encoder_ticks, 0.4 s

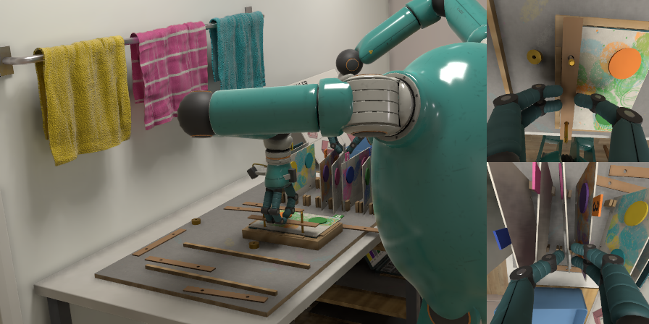R joints 119 63 -121 105 -70 53 -155, 470 -215 153, 8 5 -100, 88 46 9, 9, tips 0 -14 145, 12 12 147, -12 12 147. L joints 85 54 -86 116 -98 74 6, 378 131 62, -1 0 -100, 26 -96 -1, 15, tips 0 17 129, 12 -15 131, -12 -15 131. Torso joints 483. Base. Camera -787 1270 655, 72 -64 -26, -67 -73 -7
3399,2768,673,3241,1248,2655,279,9,0,-14,145,12,12,147,-12,12,147,3012,2662,1067,3364,937,2894,2111,15,0,17,129,12,-15,131,-12,-15,131,483,0,0,2048

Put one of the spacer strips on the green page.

3399,2768,673,3241,1248,2655,279,10,0,-13,145,12,13,146,-12,12,146,2991,2651,1056,3353,910,2879,2113,0,0,12,126,12,-10,129,-12,-11,129,483,0,0,2048
